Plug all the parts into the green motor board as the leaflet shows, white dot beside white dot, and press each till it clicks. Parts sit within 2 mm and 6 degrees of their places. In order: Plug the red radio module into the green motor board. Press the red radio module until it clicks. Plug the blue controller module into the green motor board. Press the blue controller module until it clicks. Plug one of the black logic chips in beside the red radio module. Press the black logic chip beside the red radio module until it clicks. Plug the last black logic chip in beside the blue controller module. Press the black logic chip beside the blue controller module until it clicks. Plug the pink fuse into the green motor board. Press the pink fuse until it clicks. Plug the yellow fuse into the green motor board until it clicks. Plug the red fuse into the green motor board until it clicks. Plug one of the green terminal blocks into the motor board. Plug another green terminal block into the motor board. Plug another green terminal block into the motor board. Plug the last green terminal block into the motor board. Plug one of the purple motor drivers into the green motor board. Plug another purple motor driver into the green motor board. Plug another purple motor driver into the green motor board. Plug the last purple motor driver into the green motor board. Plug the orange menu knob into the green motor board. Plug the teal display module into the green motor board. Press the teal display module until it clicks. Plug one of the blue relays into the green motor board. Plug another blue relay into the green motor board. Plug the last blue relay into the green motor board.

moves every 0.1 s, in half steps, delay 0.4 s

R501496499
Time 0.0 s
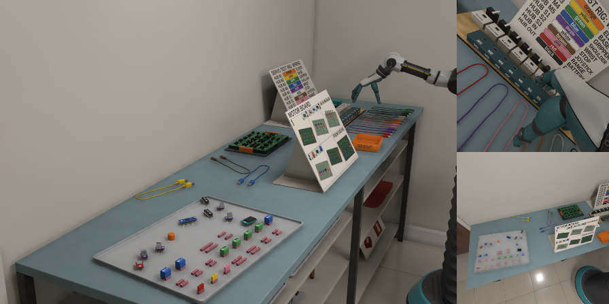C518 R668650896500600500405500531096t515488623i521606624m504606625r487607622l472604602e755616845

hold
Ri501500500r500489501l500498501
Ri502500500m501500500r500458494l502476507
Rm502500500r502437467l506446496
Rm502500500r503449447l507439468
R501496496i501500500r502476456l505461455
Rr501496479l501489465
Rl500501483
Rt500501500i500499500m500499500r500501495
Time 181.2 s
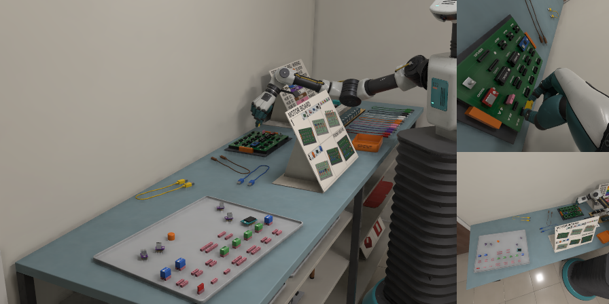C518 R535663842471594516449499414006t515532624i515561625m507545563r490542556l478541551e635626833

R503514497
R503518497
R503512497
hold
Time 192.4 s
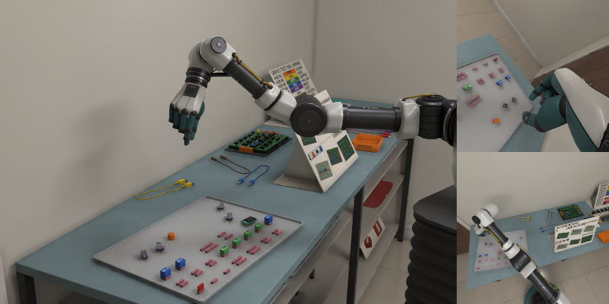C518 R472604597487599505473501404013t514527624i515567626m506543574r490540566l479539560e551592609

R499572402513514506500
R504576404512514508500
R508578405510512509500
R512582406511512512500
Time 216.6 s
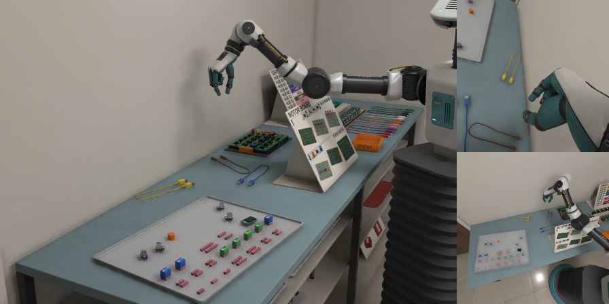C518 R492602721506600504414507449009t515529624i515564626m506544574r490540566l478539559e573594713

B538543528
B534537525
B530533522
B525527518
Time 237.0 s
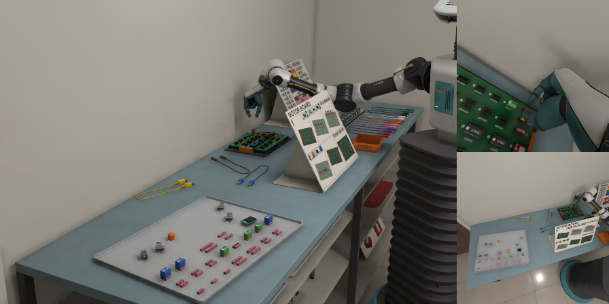C518 R531642836507599492413510548008t515530624i516563626m507544573r490541564l478540557e623622815

R513380495472490507500l500500501
R504386487471490511500
R496402480477490514500
R492422479482492514500
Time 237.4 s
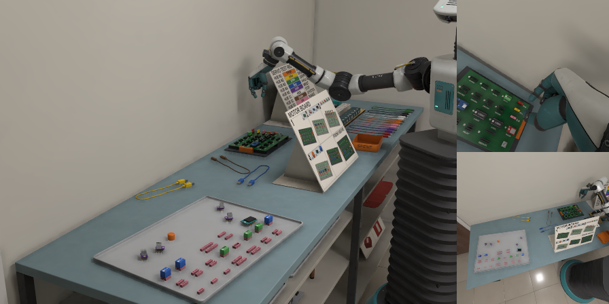C518 R535623838510597479412518543008t515530624i516563626m507544574r490541565l479539558e618610815

R495452485
R500478492
hold
hold
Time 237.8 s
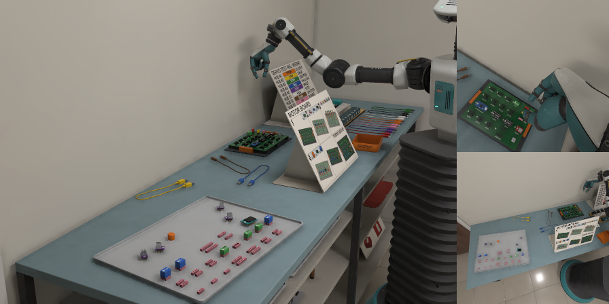C518 R535603835505593463408518534008t515530624i516563626m507544574r490541566l479539559e611597809

R504496498
hold
hold
B501501501
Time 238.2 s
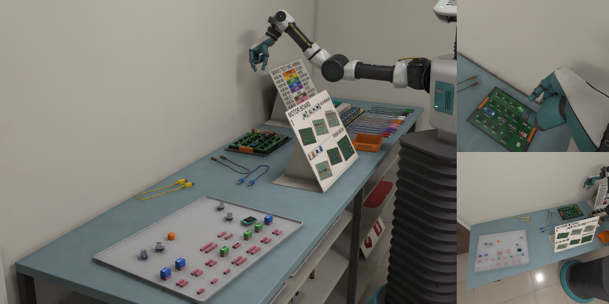C518 R534599834503592460407517532008t515530624i516563626m507544574r490541566l479539559e610594807

B505504502
B511509505
B518515508
B523520512
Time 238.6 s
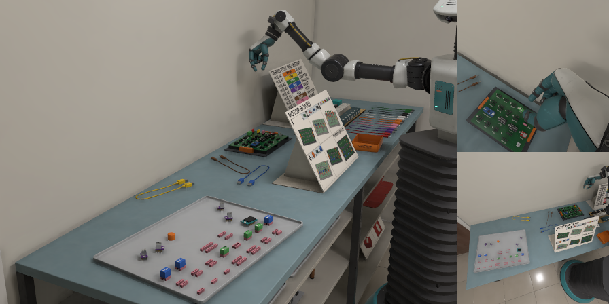C518 R534599834503592460407517532008t515530624i516563626m507544574r490541566l479539559e610594807

B528525514
B533529516
B538533518
B542536521
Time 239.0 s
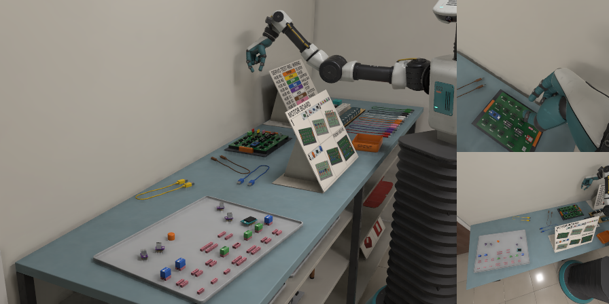C518 R528599822504592460406517530008t515530624i516563626m507544574r490541566l479539559e605594797

B545539522
B548542524
B550544525
B551545525
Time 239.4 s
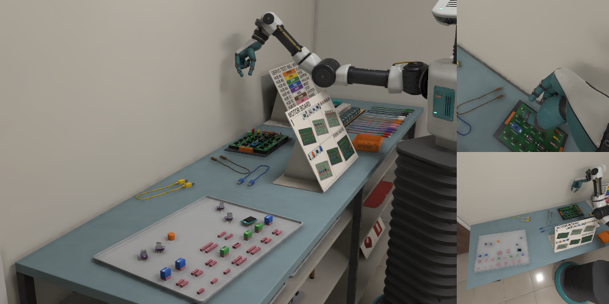C518 R512599790506592461405517524008t515530624i516563626m507544574r490541566l479539559e593594773

B552546525
B552546526
B550545525
B550544525
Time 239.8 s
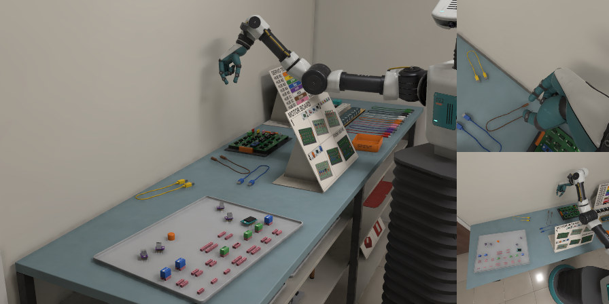C518 R497599750509592461403517518008t515530624i516563626m507544574r490541566l479539559e578594740

B547541523
B544538522
B541536520
B537532518
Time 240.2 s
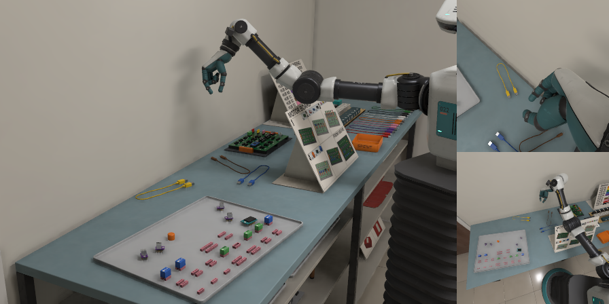C518 R485599714512592462402517511008t515530624i516563626m507544574r490541566l479539559e566594705

B532528516
B528524514
B522519511
B516514508
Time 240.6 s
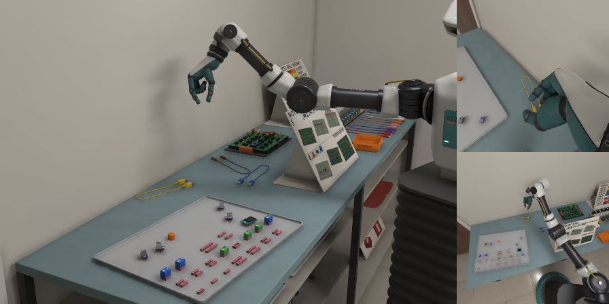C518 R477599680514592463402517506008t515530624i516563626m507544574r490541566l479539559e558594676

B510509505
hold
hold
hold
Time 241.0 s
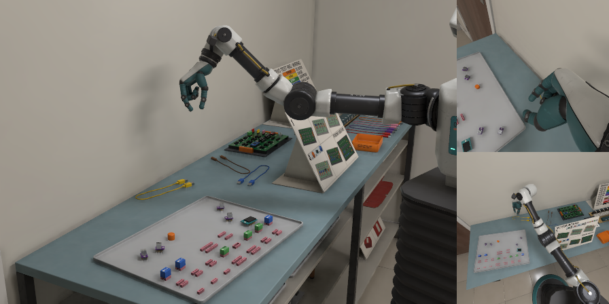C518 R473599659515592464402517502008t515530624i516563626m507544574r490541566l479539559e554594660

hold
hold
R500510470506504497500t500499500i500501499
R495524449510506495500
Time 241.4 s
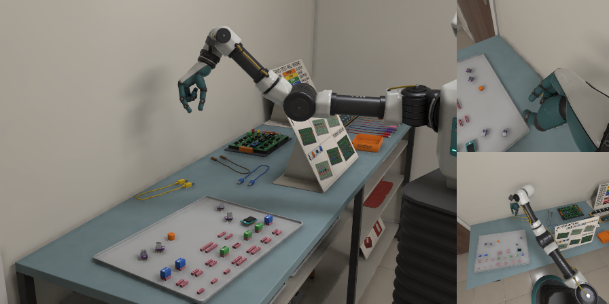C518 R473599659515592463401517502008t515530624i516563626m507544574r490541566l479539559e554594658

R490542421514510491500
R490550407517512491500i499501500
R492558398518514492500
R498562398518514495500
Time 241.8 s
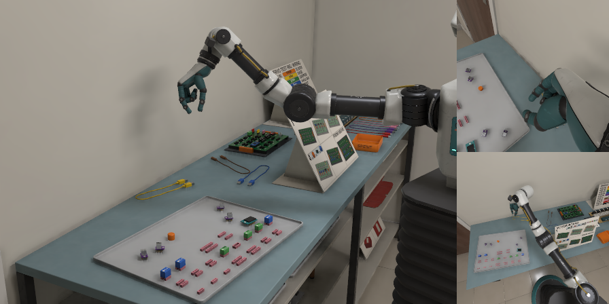C518 R472601655516592465402519504009t515529624i516563625m507544574r490541566l479539559e553596654

R503564398518516495500
R508564399517516496500
R513566399517516496500
R519568401517516499500
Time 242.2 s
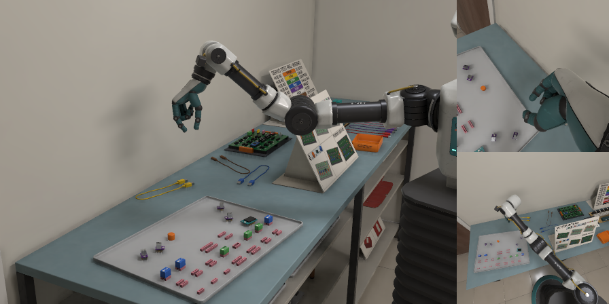C518 R469614635519595475404523516010t515529624i515564625m507544574r490541566l479539559e552603642

R525568404516518501500
R528568407516518503500
R535566408514518505500
R539568409513516506500
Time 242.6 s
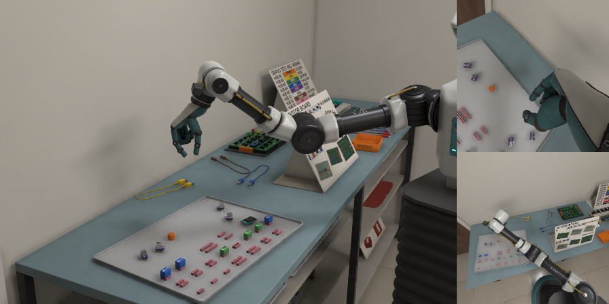C518 R471625618519597483407523528010t515529624i515564625m507544574r490541566l479539559e554613628

R547568413512516508500
R551568414513518509500
R557568417512518511500
R560568419511518512500
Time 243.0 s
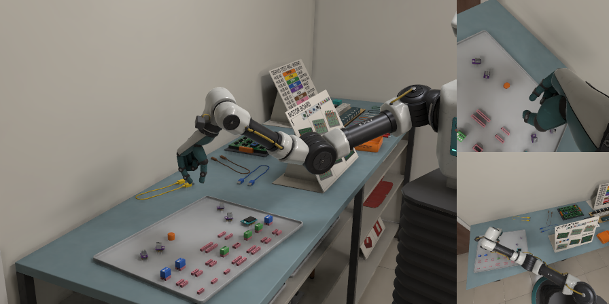C518 R476639601514599491410517541010t515529624i515564625m507544574r490541566l479539559e561624615

R560568430508516512500
R555564442506514511500
R542556460505510510500
R526542475503506506500
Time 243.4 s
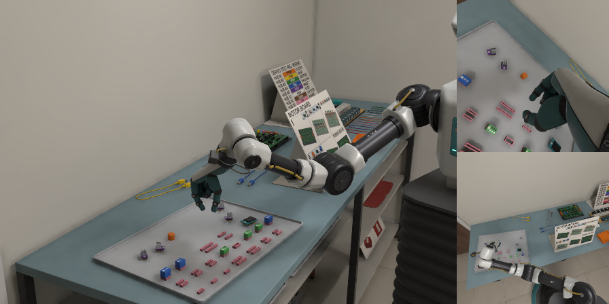C518 R487654583505600498415506553010t515529624i515564625m507544574r490541566l479539559e571635604

R515526489
R507508495500502500500
hold
hold
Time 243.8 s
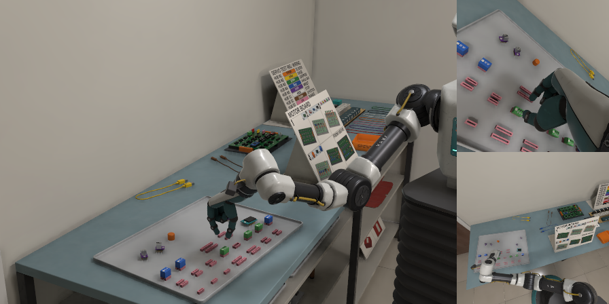C518 R494665576500600500419500558010t515529624i515564625m507544574r490541566l479539559e580643599

hold
hold
R501496501
hold
hold
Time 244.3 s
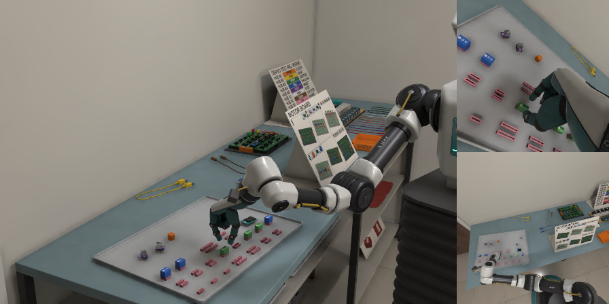C518 R494666576500600500419500559010t515529624i515564625m507544574r490541566l479539559e581643599

hold
R501512501
R500526503499502501500
R502532504
R501524501
R503516500
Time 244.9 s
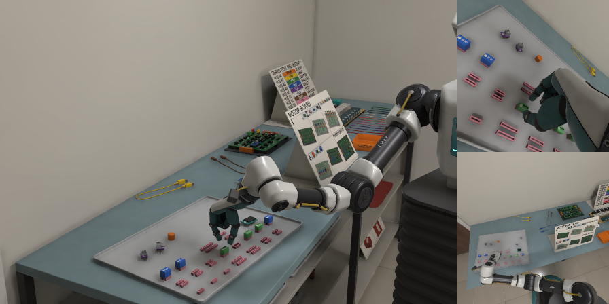C518 R494666576500600500419500559010t515529624i515564625m507544574r490541566l479539559e581643599

R504512498
hold
R503500500
hold
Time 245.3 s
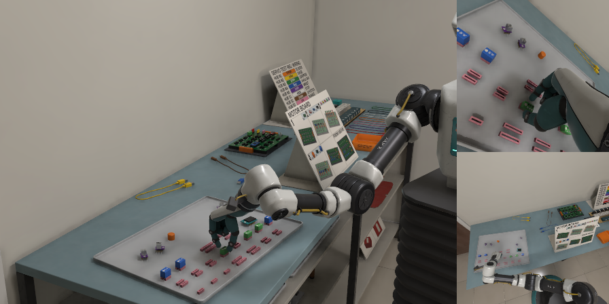C518 R494672577500600500420500559010t515529624i515564625m507544574r490541566l479539559e582645600

hold
R503496503t500504500i500497500
hold
R503498503t500504500i501496500
R503496500t500504500i501496500
R503492500t500504500
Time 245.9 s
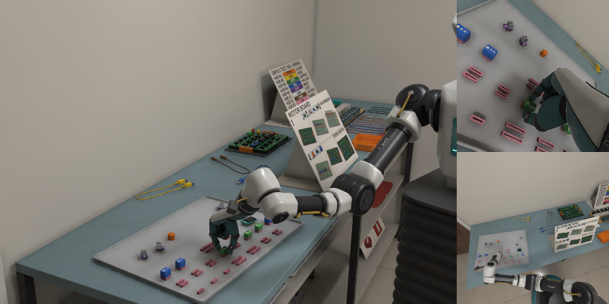C518 R494673577500600500420500559009t515530624i515564625m507544574r490541566l479539559e582646600

R503486500t500499500i499500500
R503480500t500504498i500495498
R501472501t501510497i502490497m500500497r500500497l500500498
R496458507t501514495i502487495l501500497
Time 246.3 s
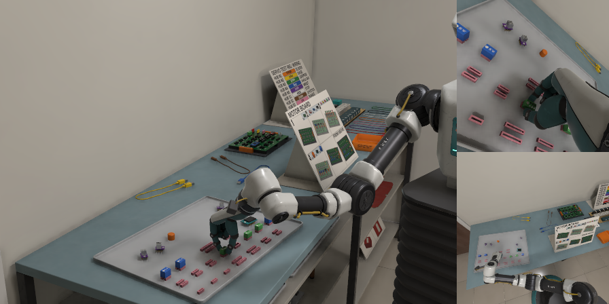C518 R494673577500600500420500559003t515533624i516560625m507544574r490541566l479539559e582646600

R488442516500498497500t501513496i502488496m500500497r500500497
R472426534500496494500t501513496m500500497r500500497l501501498
R460418553498494493500i502488496m500500497l500500498
R451414569495492490500m500500497r500500497l500500498
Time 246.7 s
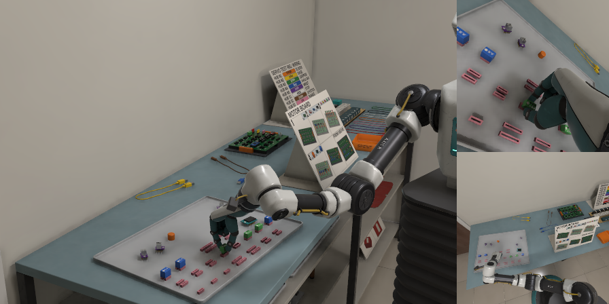C518 R494670577500600500420500559002t515535624i516559625m507544572r490541564l478540558e581644600

R450414576494492489500m500500497r500500497l500500498
R450414582492490490500
R453414584491490492500m500500497r500501497l500501498
R459416590490490493500
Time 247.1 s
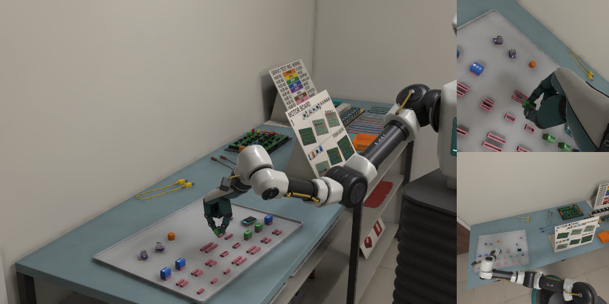C518 R486655586504600499418504557001t515535624i516559625m507544568r490541560l479540555e573637604

R463416591488490492500m500500497l500501498
R468418595487488494500
R472418596486488495500m500501498r499501499l500501499
R481420599483488498500
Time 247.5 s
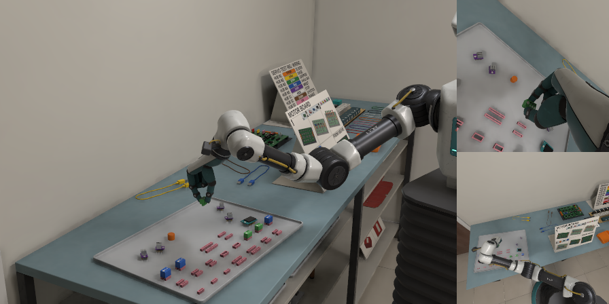C518 R477640602511599493415513551001t515535624i516559625m507544565r490541557l478541552e562625613

R485418600482488499500
R491418602480486501500
R495420601479486502500
R503424600479486505500
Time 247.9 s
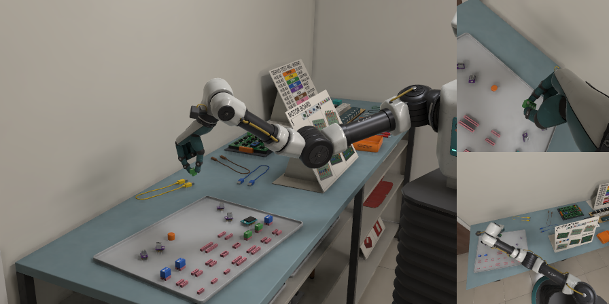C518 R472627617515598486412520544002t515535624i516559625m507545563r490542556l478542551e555613625

R508424602478486507500
R515424603478486510500
R519428601476486511500
R520438588478488512500
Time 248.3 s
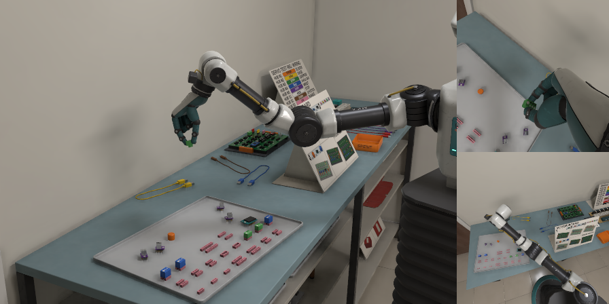C518 R469612636517595475409524532002t515535624i516559625m507545562r490542556l478542551e552602639

R519450571482490511500
R515468540
R511484515496498504500
hold
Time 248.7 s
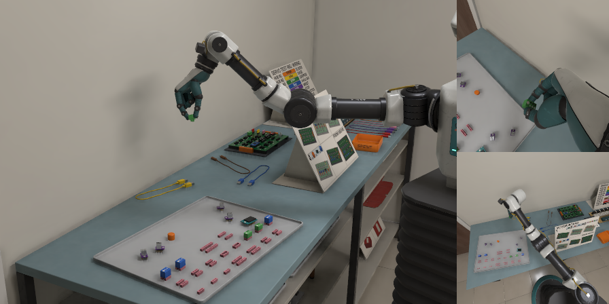C518 R471599655514592463405523520002t515535624i516559625m507545562r490542556l478542551e553594653

hold
hold
hold
hold
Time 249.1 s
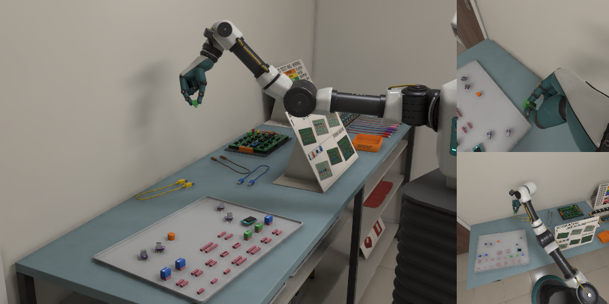C518 R473594662512590457403520515002t515535624i516559625m507545562r490542556l478542551e554592658

R508498500
hold
hold
hold
hold
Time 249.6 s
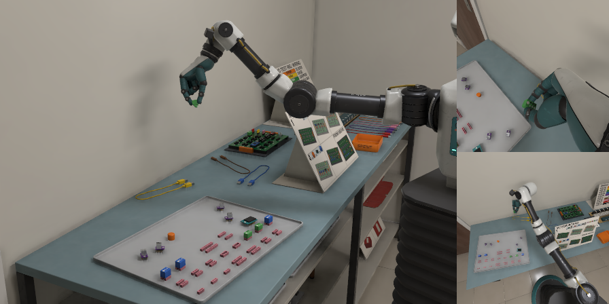C518 R473594662511590457403520515002t515535624i516559625m507545562r490542556l478542551e554592658

B498499500
B496497499
B492494498
B489491497
B485489496
B482487495
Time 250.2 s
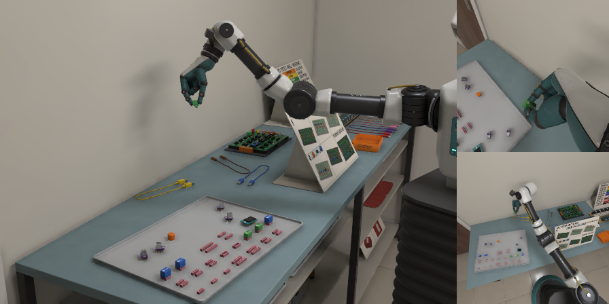C518 R473594662511590457403520515002t515535624i516559625m507545562r490542556l478542551e554593659

B479484494
B477482494
B474480493
B471478492
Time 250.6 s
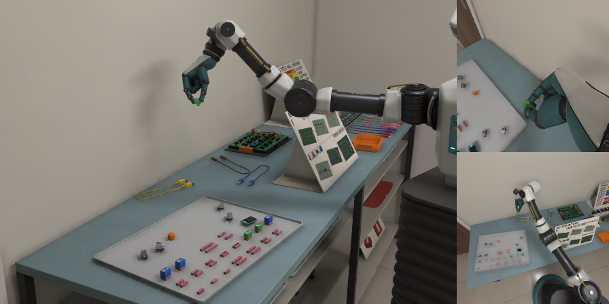C518 R475594671511590457403520516002t515535624i516559625m507545562r490542556l478542551e556593668

R506496500500500500500 B468476492
B466475491
B464473491
B463472490
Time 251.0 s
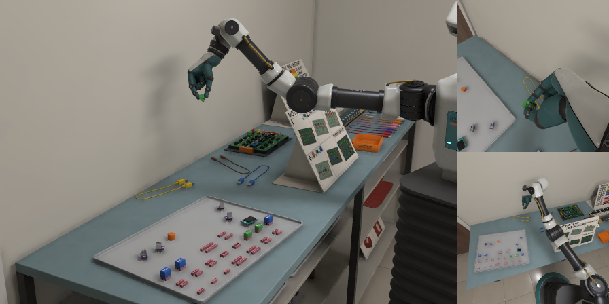C518 R479594687510590457404520518002t515535624i516559625m507545562r490542556l478542551e560593683

B461471490
B461470489
B460469489
B458469489
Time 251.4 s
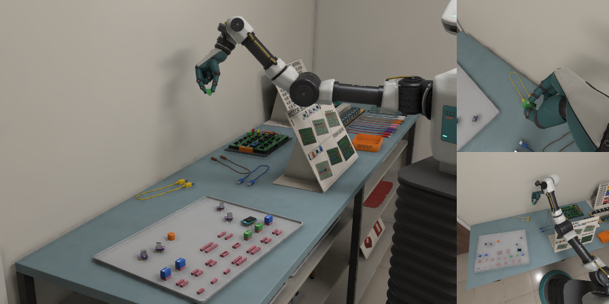C518 R485594709509590457404520521002t515535624i516559625m507545562r490542556l478542551e566592704

B458469489
B458469489
B459469489
B459469489
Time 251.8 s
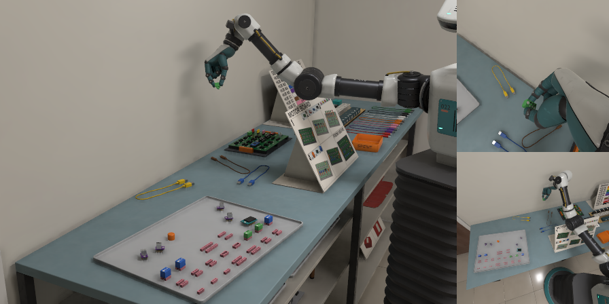C518 R492594735508590456405520524002t515535624i516559625m507545562r490542556l478542551e573592728

B460470489
B460470490
B462471490
B464473490
